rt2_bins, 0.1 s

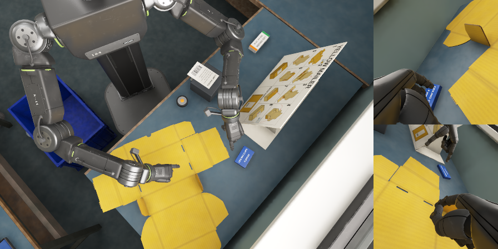R 569 -11 68, 0 0 -100, 33 94 0, 0, tips 28 65 79, 24 93 102, 4 34 54, -9 32 50, -19 32 46. L 551 268 80, 0 0 -100, -100 7 0, 56, tips 14 6 104, 14 -89 104, 5 -36 62, -8 -33 54, -18 -32 49. Base. Camera 674 27 1045, -24 11 -96, 41 91 1

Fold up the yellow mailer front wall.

0 128 128 128 128 128 128 255 127 128 129 128 128 128 128 128 128 128 128 128 128 128 128 128 128 128 128 128 128 62 128 128 128 128 128 128 128 128 128 128 128 129 128 128 128 128 128 128
